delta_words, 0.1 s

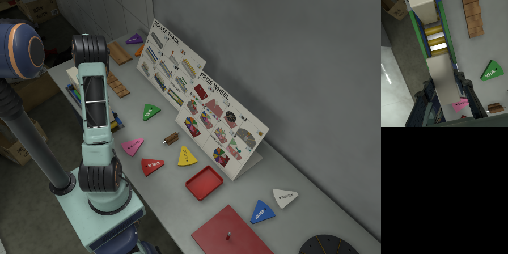R -405 1076 929, 0 100 1, 79 -1 62, 51. Base. Camera 1223, 1 80 59, 100 -1 0

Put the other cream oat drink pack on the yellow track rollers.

R down 2 close 9 B500500500
